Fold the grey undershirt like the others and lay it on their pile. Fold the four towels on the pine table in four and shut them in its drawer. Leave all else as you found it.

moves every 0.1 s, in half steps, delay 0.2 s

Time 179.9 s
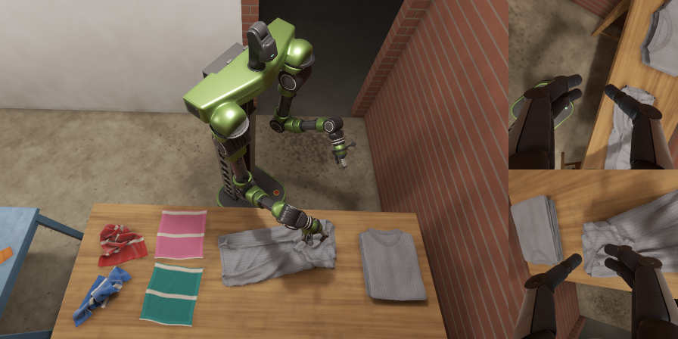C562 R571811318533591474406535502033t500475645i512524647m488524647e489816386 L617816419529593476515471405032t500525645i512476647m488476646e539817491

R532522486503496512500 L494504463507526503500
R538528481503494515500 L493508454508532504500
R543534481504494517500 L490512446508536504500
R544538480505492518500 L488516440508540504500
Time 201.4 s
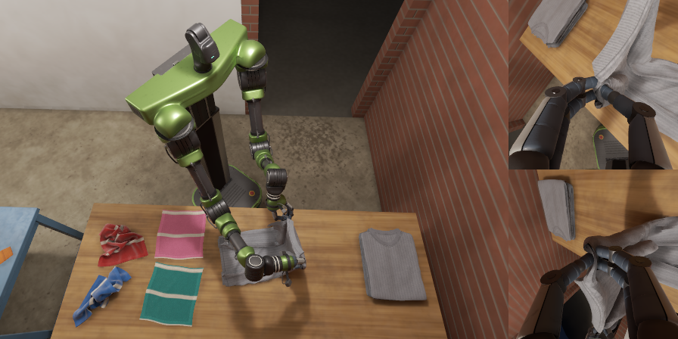C562 R547800291561579511423562487000t500494644i512511645m488510646e457799351 L539801343554579471422533447000t500515643i512499645m488500646e507803436

R544496504 L544498504 B486488500
R543498502 L544498504 B486488500
R541496504 L541498504 B487489499
R541496504 L542498505 B487489499
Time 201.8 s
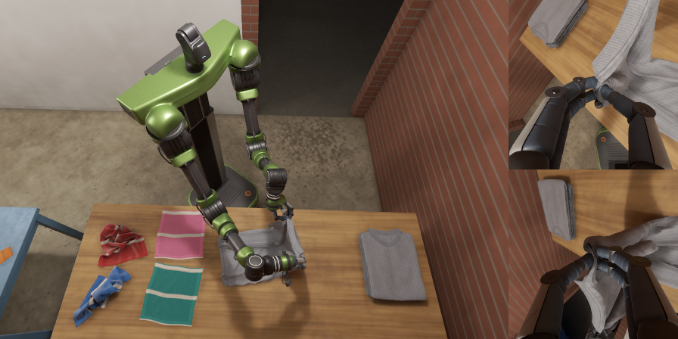C562 R547801292561579511423562487000t500494644i512511645m488510646e453797350 L539801343554579471422533447000t500515643i512499645m488500646e503803436

R542498505 L542498505 B487489500
R542498505 L542498505 B487489501
R539496505 L539498505 B487489500
R537498504 L538498503 B487489500
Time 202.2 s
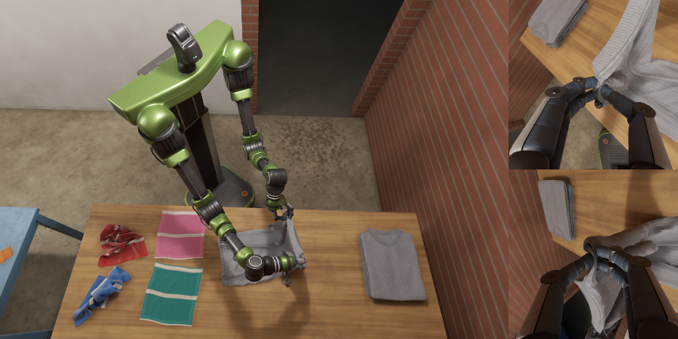C562 R547801291561579511423562487000t500494644i512511645m488510646e450794349 L539801343554579471422533447000t500515643i512499645m488500646e499802435

R537496504 L538498503 B487490500
R537498504 L537498504 B488490500
R537498504 L537498504 B489491500
R537496504 L535498505 B489491500
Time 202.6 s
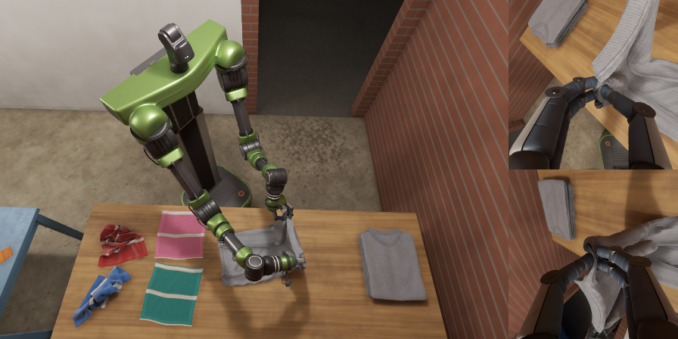C562 R547801292561579511423562487000t500494644i512511645m488510646e447791348 L539801343554579471422533447000t500515643i512499645m488500646e495801435

R534498504 L536498503 B489491500
R532498505 L532498505 B490491500
R529496504 L529496504 B490491500
R529498504 L529498504 B490492500
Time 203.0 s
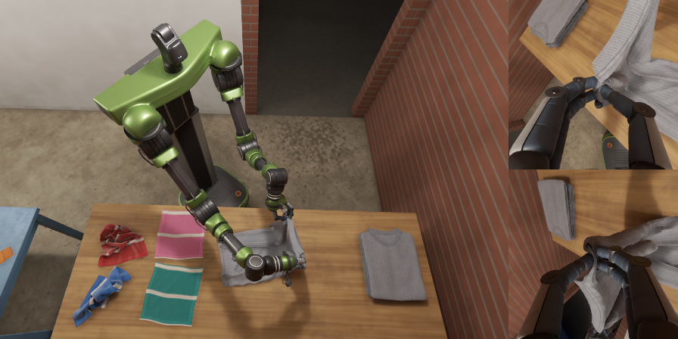C562 R548801292561579511423562487000t500494644i512511645m488510646e444788347 L539801344553579471422533447000t500515643i512499645m488500646e492800434

R529496504 L529498504 B491492500
R527496504 L527498504 B492493500
R525498505 L527498504 B492493500
R524498503 L524498503 B492494500
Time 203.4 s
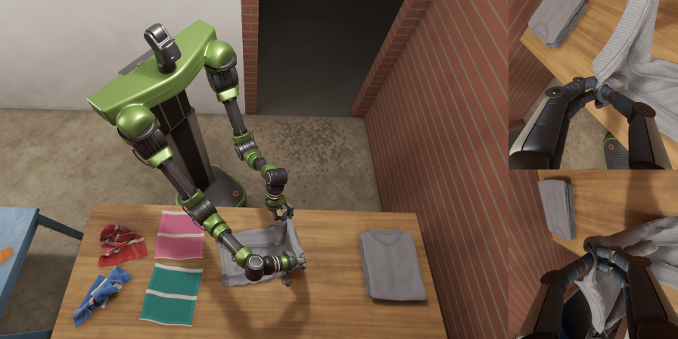C562 R548800291561579511423562487000t500494644i512511645m488509646e442785346 L539801343554579471422533447000t500515643i512499645m488500646e490799434

R522496504 L522498504 B492494500
R519496504 L519498504 B493494500
R518496505 L519498504 B494495500
R517496503 L517498503 B495495500
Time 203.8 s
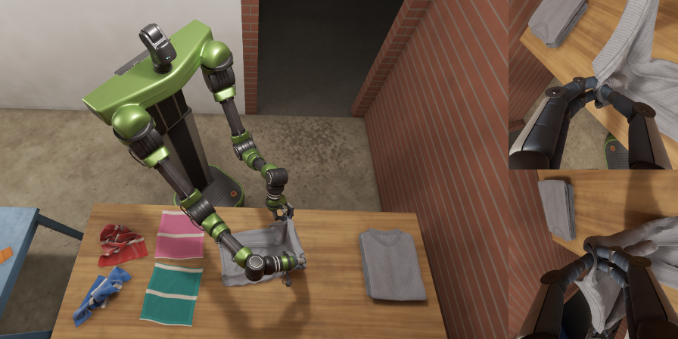C562 R548801292561579511423562487000t500494644i512511645m488509646e441782345 L539801344554579471422533447000t500515643i512499645m488500646e487798433

R517498503 L517500503 B495496500
R514498503 L514498503 B495496500
R509498503 L511498502 B496497499
R508496504 L509496503 B497497500
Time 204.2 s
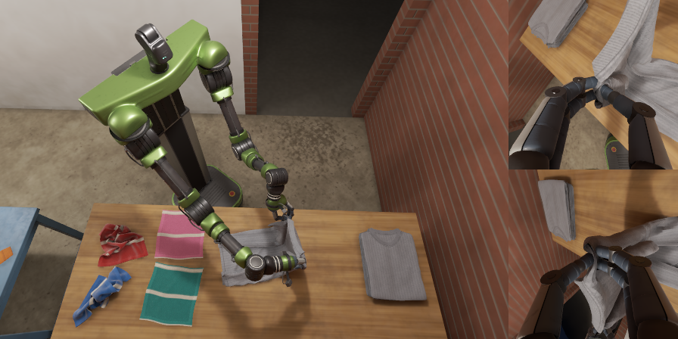C562 R548801291561579511423562487000t500494644i512511645m488509646e440780344 L539801343554579471422533447000t500515643i512499645m488500646e486797433

R508498504 L508498504 B497498500
R508498504 L509498503 B498498500
R505498504 B498499500
hold
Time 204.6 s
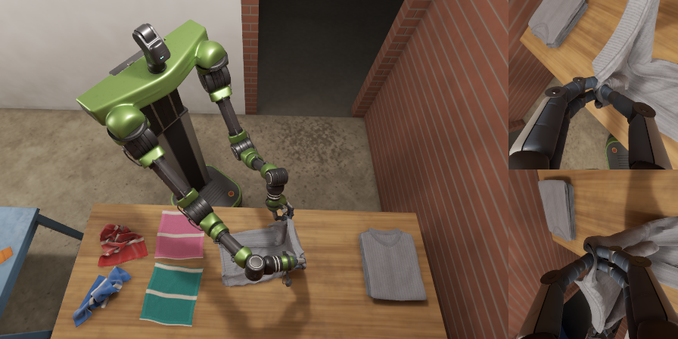C562 R548801291561579511423562487000t500494644i512511645m488509646e439778344 L539801343554579471422533447000t500515643i512499645m488500646e485796433

hold
R501496504
L499498503
hold
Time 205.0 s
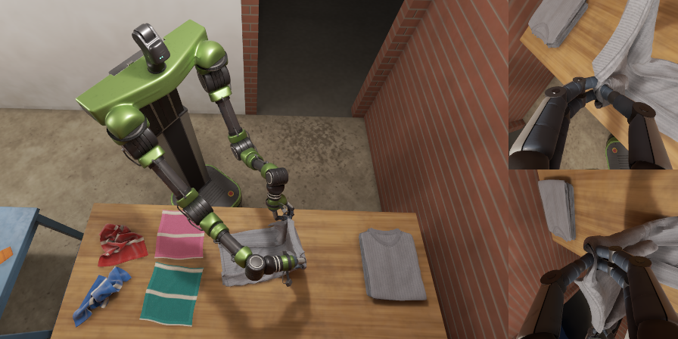C562 R548801292561579511423562487000t500494644i512511645m488509646e439778344 L539801344554579471422533447000t500515643i512499645m488500646e485796433

hold
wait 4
R492494503 L492494503
R485490503 L487490502
R477484501 L478484500501500502500
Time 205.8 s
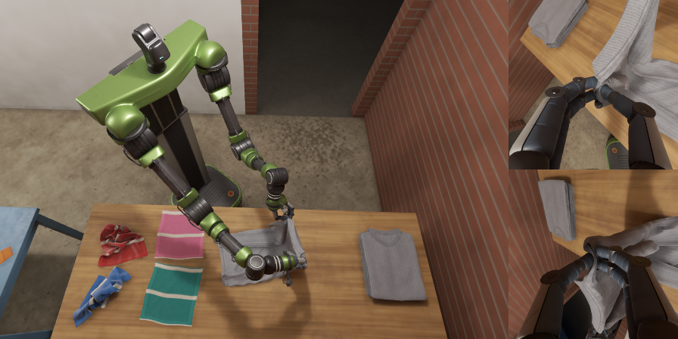C562 R548800292561579511423562487000t500494644i512511645m488509646e439778344 L540801344554579471422533447000t500515643i512499645m488500646e485796433

R472480502 L474482501503500501500
R470480501 L468478500503500501500
R467480501500498500500 L466480499503500501500
R461484500 L461482500504500502500
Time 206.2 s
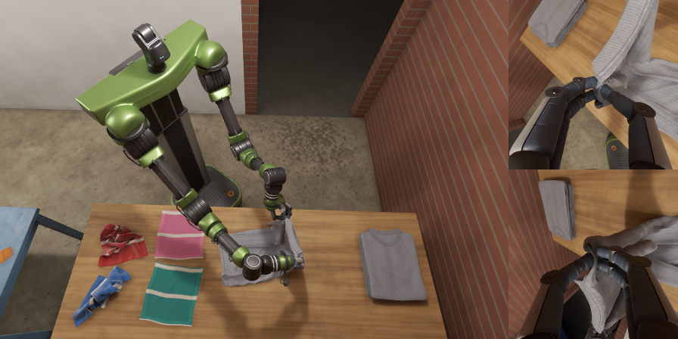C562 R545798292561579511423562487000t500494644i512511645m488509646e437780344 L536799343553580471422533447000t500515643i512499645m488500646e484796432

R458488499 L460488501
R456496499 L456494499506500501500
R451504499 L450502498
R448510499 L449510496507500500500
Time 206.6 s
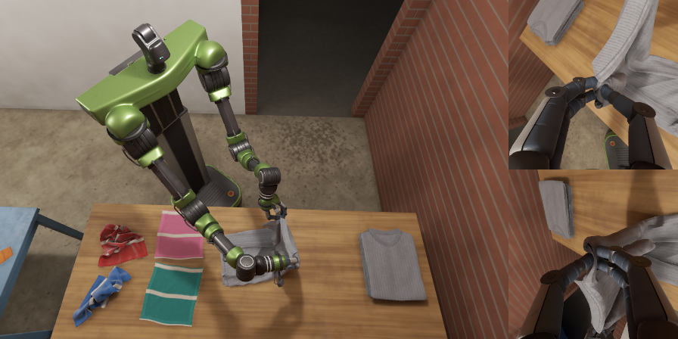C562 R538796291561579511423562486000t500494644i512511645m488509646e434783345 L530796343553581473422533448000t500515643i512499645m488500646e482795430

R448516499 L447516497507498500500
R447522497 L447520497507498500500
R447528497 L446526495507500500500
R447532497 L446530495506500498500
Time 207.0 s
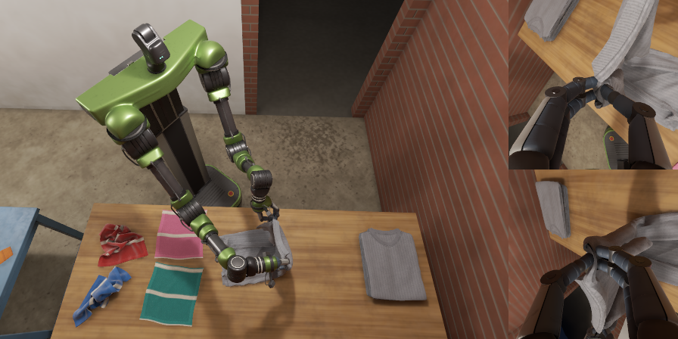C562 R530798290561579511423562486000t500494644i512511645m488509646e429787346 L521798342553582476422536449000t500515643i512499645m488500646e478796429

R447534497 L447536497506500498500
R449538496499500498500 L447540497507500500500
R449542496 L449542496507500500500
R449544496 L449542496507500500500
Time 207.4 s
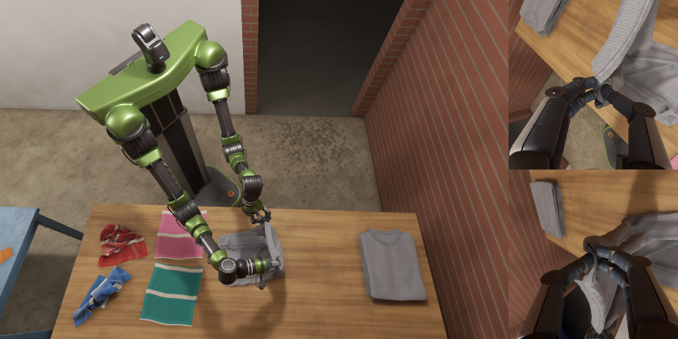C562 R521804289561579511423562486000t500494644i512511645m488509646e423792347 L512804341553582480422538450000t500515643i512499645m488500646e473798430

R449544496 L449546496507500500500
R450546498 L449548496507500500500
R452546496 L451548495507500500500
R452548496 L452546496506498498500
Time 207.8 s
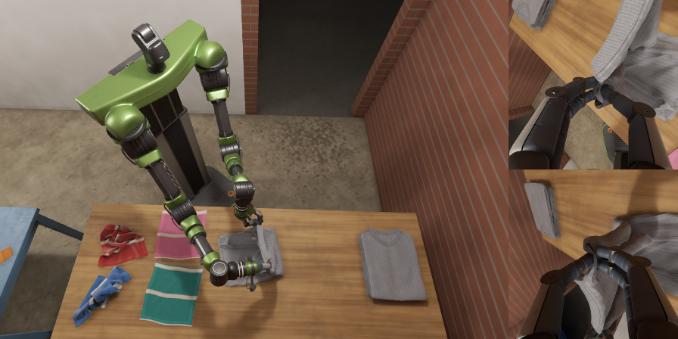C562 R512812288562578511423562486000t500494644i512511645m488509646e418797350 L504812340553583484422541452000t500515643i512499645m488500646e468800431

R453546495502500499500 L452546496506500498500
R452546496 L452546496506500498500
R453544495 L453544495506500501500
R453542495 L453542495506500501500
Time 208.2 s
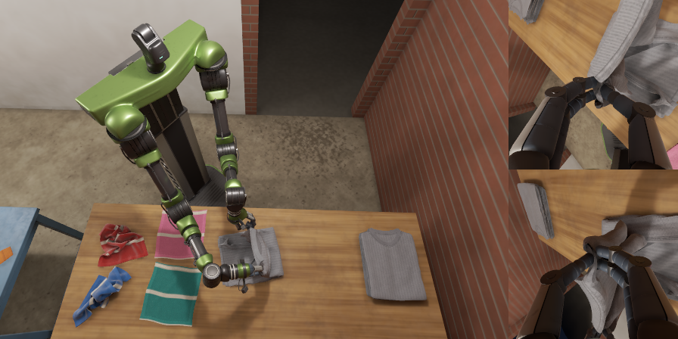C562 R504820287562578511423563486000t500494644i512511645m488509646e413800352 L495820338554583488423543453000t500515643i512499645m488500646e464801432

R453540495499500498500 L453542495507500500500
R454540497 L453542495507500500500
R454542497 L455540494506500498500
R456542496 L456540496506500498500
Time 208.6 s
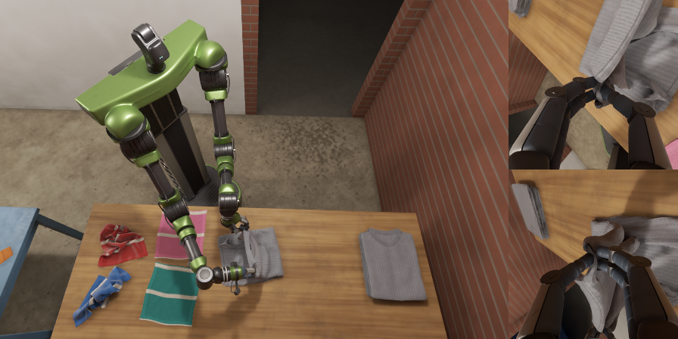C562 R496828285562577511424563486000t500494644i512511645m488509646e408802353 L487828337554584491423545455000t500515643i512499645m488500646e461801432

R456542496501500497500 L456542496506500498500
R456542496 L456542496507500500500
R456542496 L456544496
R458542495 L456544496504500499500
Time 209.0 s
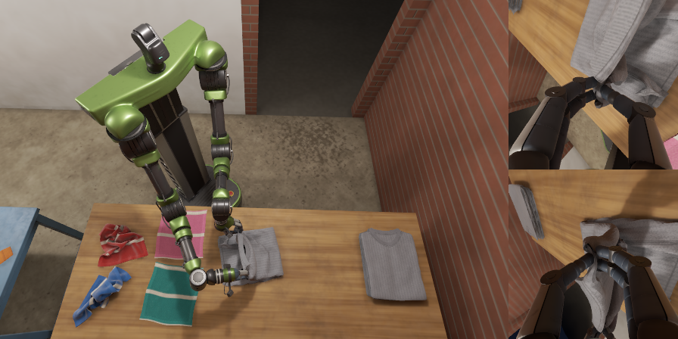C562 R489835284563577511425564486000t500494644i512511645m488509646e405804354 L480835336555583495424548457000t500515643i512499645m488500646e458801431

R459544496 L456544496506500498500
R457544498 L458544495506500498500
R457544498501500497500 L458544495507500500500
R458546495 L458546495507500500500
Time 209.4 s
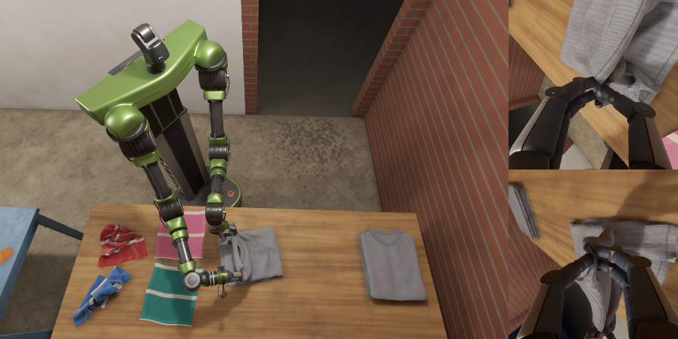C562 R482843283564576512425565486000t500494644i512511645m488509646e402805355 L473843335556583498424550458000t500515643i512499645m488500646e455800430

R461546495 L458546495507500500500
R461544495 L461546495
R463544496 L462544494504500499500
R464542497499500498500 L465542495504500499500
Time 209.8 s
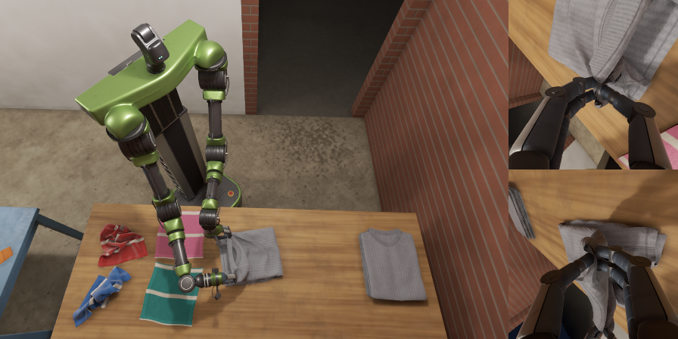C562 R475851282565575512426566487000t500494644i512511645m488509646e399805354 L465851334556583502424552460000t500515643i512499645m488500646e452798427

R466538496 L467540498504500499500
R471534496 L471534496504500499500
R473530496 L474532498504500499500
R477526499500500500500 L479528497
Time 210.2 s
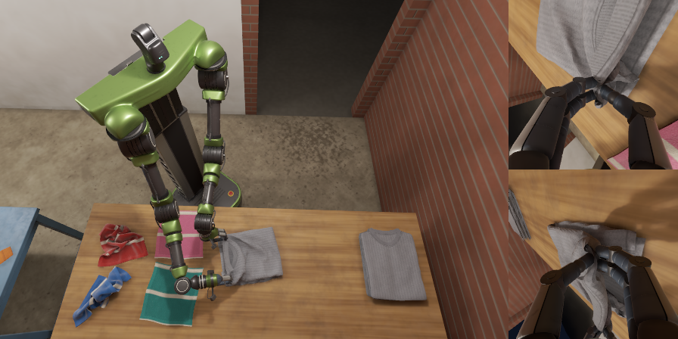C562 R469859281565575512426566486000t500494644i512511645m488509646e397805353 L460858332557582505425554462000t500515643i512499645m488500646e449795423

R481524501 L480526499503500501500
R484520501502500499500 L483520500
R486516500 L486514500503500501500
L489510502
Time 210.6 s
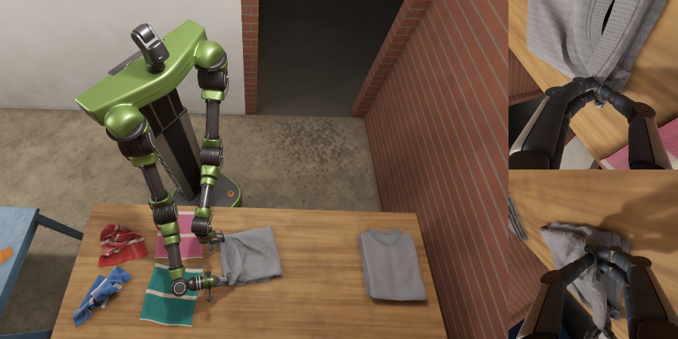C562 R465864280565575512427567486000t500494644i512511645m488509646e396804351 L456864331557582507425555463000t500515643i512499645m488500646e447792420

R496502501
hold
hold
hold
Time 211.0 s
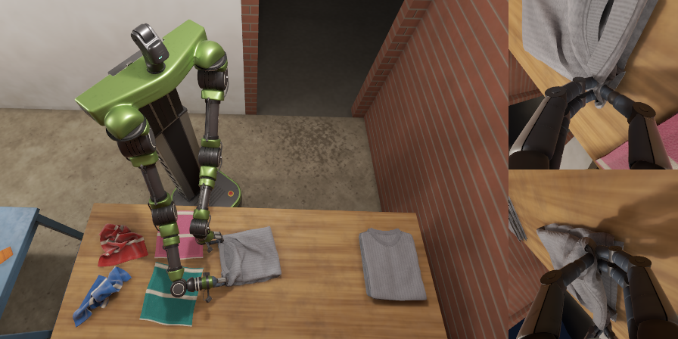C562 R463866280566574512427567487000t500494644i512511645m488509646e396803349 L454866331557582508425555463000t500515643i512499645m488500646e446789417

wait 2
R497496499499500496500 L497498502503500493500
R493494497500500490500 L493498504505500487500
R491494494500500486500 L491496504508500483500
R490494492503500486500 L489494505508500483500
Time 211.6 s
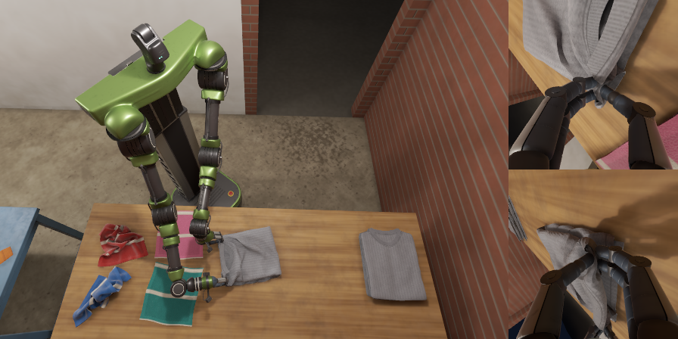C562 R463865280567574512428568487000t500494644i512511645m488509646e396803349 L454866331558581508426557464000t500515643i512499645m488500646e446789417

R494494494500500490500 L492496506507500488500
R496494498 L496496505
hold
hold
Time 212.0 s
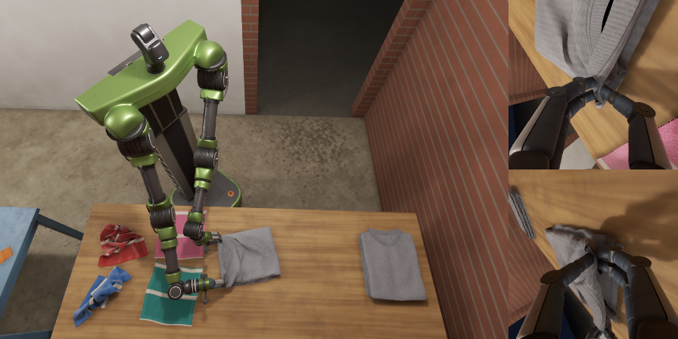C562 R462865278572568513433573488000t500494644i512511645m488509646e395800345 L453865332565575512432565466000t500515643i512499645m488500646e442783412

hold
hold
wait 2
R498496504 L499496506
hold
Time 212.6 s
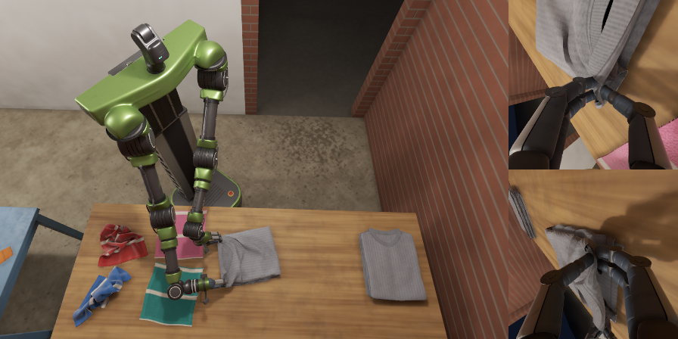C562 R462865278572568513433573487000t500494644i512511645m488509646e395800345 L453865332566575512432565467000t500515643i512499645m488500646e442782411

hold
R499496503
hold
hold
Rt500521487i500485493m500481491 Lt500480490i500513492m500517490
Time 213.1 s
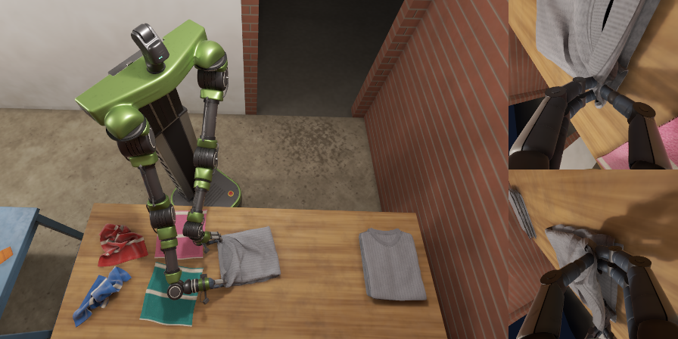C562 R462865278572568513433573487000t500494644i512511645m488509646e395800345 L453865332566575512432565467000t500515643i512499645m488500646e442783412

Rt500507495i500495498m500493496 Lt500490497i500500498m500502496
Rt500490500i500506501m500507500 Lt500503501i500485501m500485500
Rt500484501i500510501m500512500 Lt500508502i500481502m500481500
Rt500483502i500512502m500513501 Lt500510503i500481502m500480501
Rt500489501i500508501m500509501 Li500488501m500488501
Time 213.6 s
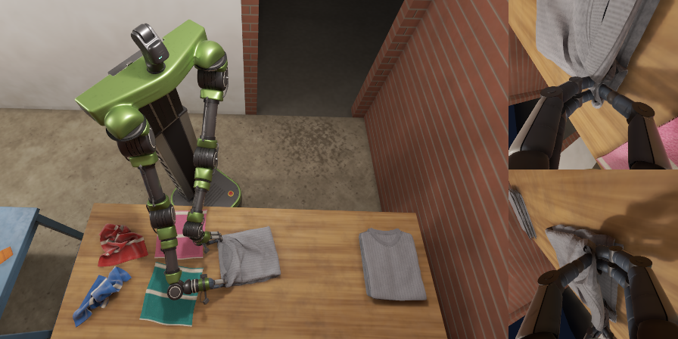C562 R462864278572568513433573487005t500490644i512513645m488511646e395800345 L453865332566575512432565467005t500514643i512492645m488493646e442783412

Rt500496500i500503500m500503500 L499498503i500496500m500495500
Lt500500499
Rt500501500 Lt500499500m500501500
Li500501500
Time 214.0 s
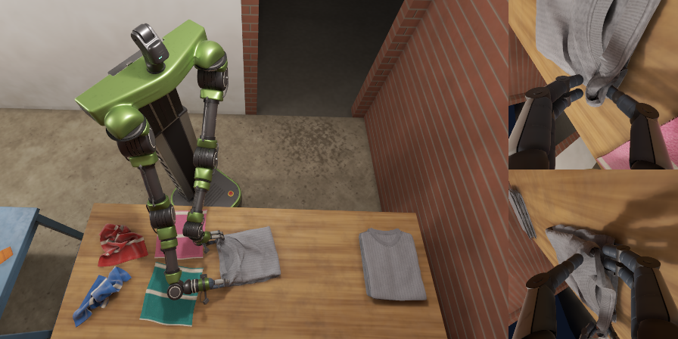C562 R462864278572568513433573487028t500477645i512522646m488522647e395800345 L453865332566575512432565467028t500523646i512478647m488478647e442783412

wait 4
R495498503 L496498505
R489496502 L489498502
R480496499 L481496503
R473494499501500502500 L474494501498500501500
R467494498 L470494501499500503500
